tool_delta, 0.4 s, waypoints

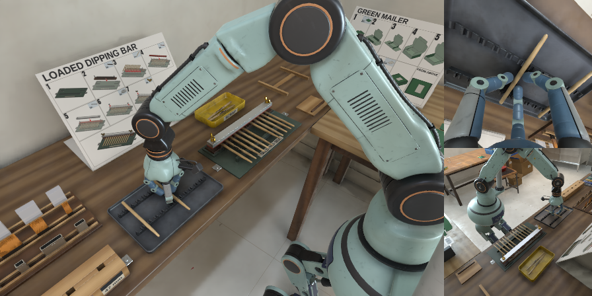R -139 616 487, 0 100 0, -66 0 -75, 20, tips 0 -18 146, 15 9 147, -15 9 146. Base. Camera 634, 1 68 73, 100 -2 0

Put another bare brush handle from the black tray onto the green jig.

R500500500500500500490t500505500i495497500m504498500 B500500500
